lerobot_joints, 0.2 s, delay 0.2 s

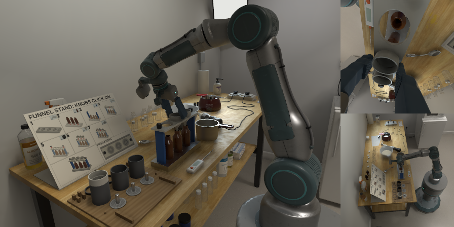R joints 7 14 98 -29 68 96, 523 -175 195, -1 -45 -89, 100 -4 1, 57. Torso joints 107. Base. Camera 29 628 484, 50 -81 -29, -86 -52 -4
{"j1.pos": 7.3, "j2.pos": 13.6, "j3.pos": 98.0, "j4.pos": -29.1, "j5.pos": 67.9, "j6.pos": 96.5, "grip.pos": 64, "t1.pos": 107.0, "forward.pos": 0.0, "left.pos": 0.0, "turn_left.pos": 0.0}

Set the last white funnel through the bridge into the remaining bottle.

{"j1.pos": 7.3, "j2.pos": 13.7, "j3.pos": 98.1, "j4.pos": -29.1, "j5.pos": 67.5, "j6.pos": 96.6, "grip.pos": 78, "t1.pos": 106.9, "forward.pos": 0.0, "left.pos": 0.1, "turn_left.pos": 0.0}
